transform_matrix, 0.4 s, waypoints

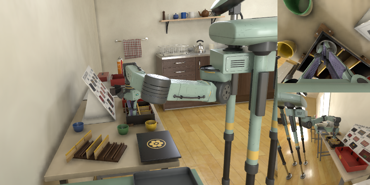R 615 -116 846, 0 0 -100, 68 -73 -1, 0. Base. Camera 506 981 1290, 6 -96 -28, -100 -5 -7
matrix: 0.735 0.678 -0.005 0.615 0.678 -0.735 0.003 -0.116 -0.001 -0.006 -1.000 0.846; gripper: 0.000
base: 0.000 0.000 0.000

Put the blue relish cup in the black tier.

matrix: 0.723 0.691 -0.005 0.620 0.691 -0.723 0.002 -0.113 -0.002 -0.005 -1.000 0.887
